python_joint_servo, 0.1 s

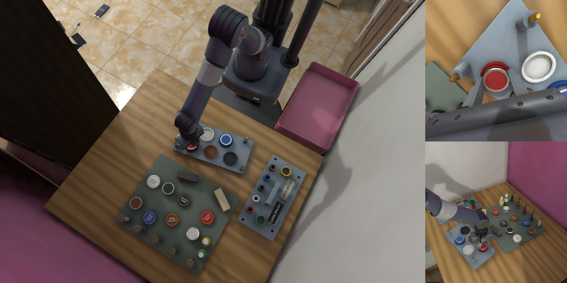R joints 9 44 88 1 48 -77, 516 -73 39, 0 1 -100, -92 38 0, 48. Torso joints 472. Base. Camera 824 168 1116, -31 -14 -94, -44 90 1
arm.servo_j([0.162, 0.768, 1.537, 0.010, 0.833, -1.349])
arm.gripper.move(0.048)
torso.move(0.472)
base.move(0.000, 0.000, 0.000)

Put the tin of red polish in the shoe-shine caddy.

arm.servo_j([0.163, 0.769, 1.537, 0.009, 0.833, -1.357])
arm.gripper.move(0.066)
